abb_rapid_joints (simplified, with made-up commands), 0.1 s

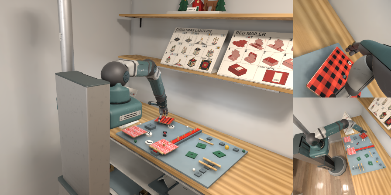R joints -21 87 52 4 -1, 723 275 922, 1 -1 -100, 92 38 0, 96, tips 15 -27 115, 21 120 115, 4 121 116. Torso joints 905. Base. Camera -484 -718 1582, 68 66 -30, 71 -70 5
MoveAbsJ [-21.4,86.6,52.0,4.3,-1.2], v10, fine, tool0;
g_MoveTo 96.0;
Set_thumb [15.5,-27.0,114.5];
Set_index [20.9,120.2,115.0];
Set_middle [4.1,120.6,115.9];
Set_torso [904.7];
Set_base [0.0,0.0,0.0];

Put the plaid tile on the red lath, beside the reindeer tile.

MoveAbsJ [-21.5,88.8,49.8,4.1,-1.2], v100, fine, tool0;
Set_thumb [15.4,-26.4,114.3];
Set_index [21.7,120.2,114.9];
Set_middle [4.1,121.6,116.4];
